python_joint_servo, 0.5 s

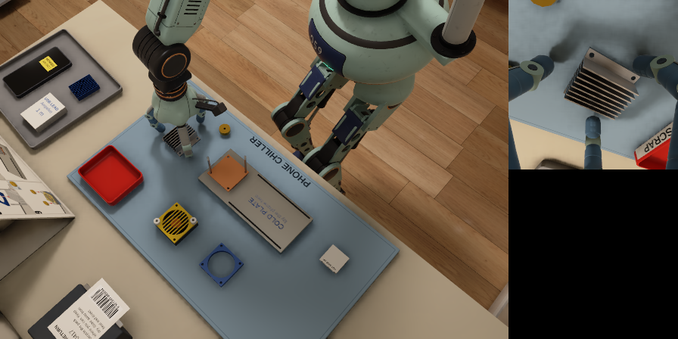R joints -7 34 105 -2 33 -7, 469 59 32, 0 0 -100, 96 27 0, 82, tips 0 -49 146, 42 25 147, -42 24 146. Torso joints 275. Base. Camera 602 598 888, -23 -40 -89, -86 51 -1
arm.servo_j([-0.120, 0.597, 1.835, -0.032, 0.573, -0.130])
arm.gripper.move(0.082)
arm.move_thumb(0.000, -0.049, 0.146)
arm.move_index(0.042, 0.025, 0.147)
arm.move_middle(-0.042, 0.024, 0.146)
torso.move(0.275)
base.move(0.000, 0.000, 0.000)

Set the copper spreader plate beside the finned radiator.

arm.servo_j([-0.124, 0.551, 1.840, -0.031, 0.615, -0.128])
arm.move_middle(-0.043, 0.025, 0.146)
